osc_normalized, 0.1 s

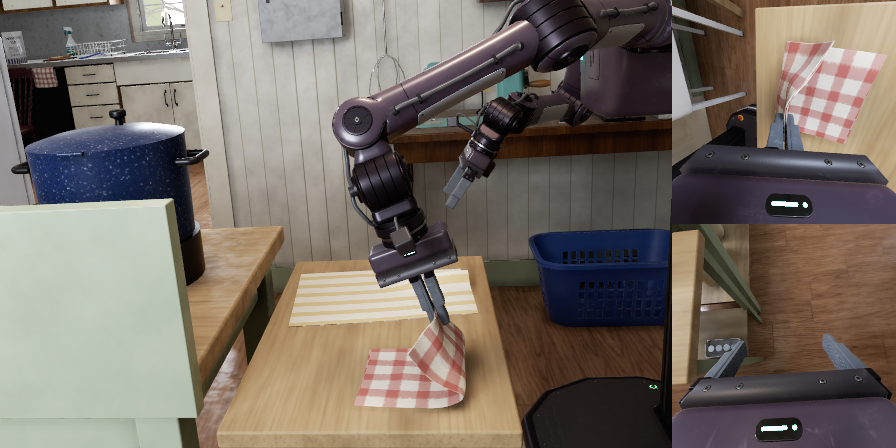R 404 -122 793, 56 0 -83, 0 -100 0, 110. L 445 543 802, -32 1 -95, 95 0 -32, 3. Camera 449 1464 1224, 13 -95 -29, -99 -11 -8

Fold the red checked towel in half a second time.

[0.000, 0.000, 0.000, 0.000, 0.000, 0.000, -1.00, 0.090, -0.003, -0.017, 0.003, -0.057, -0.007, 1.00]
